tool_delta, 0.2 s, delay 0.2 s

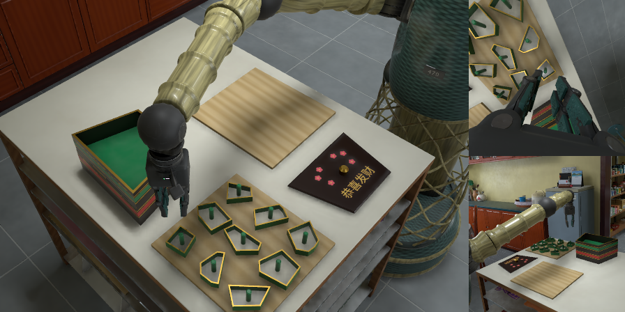R -131 858 639, 0 100 1, -100 0 -3, 28. Base. Camera 1049, 0 74 67, 100 0 0

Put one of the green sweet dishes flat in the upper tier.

R502504554500500535500 B500500500
